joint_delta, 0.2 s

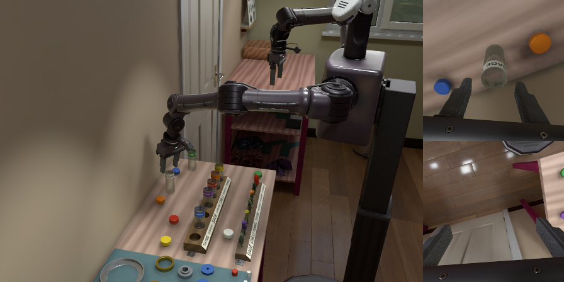R joints 162 57 -146 118 -85 33 135, 397 -321 366, 0 0 -100, 0 100 0, 110. L joints 92 23 -118 55 -58 14 108, 662 211 117, 17 -6 -98, 33 94 0, 56. Torso joints 868. Base. Camera -45 1392 912, 36 -82 -44, -91 -41 1

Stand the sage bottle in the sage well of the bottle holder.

R499500500500501499500500 L475487489475522504500500 B500500500
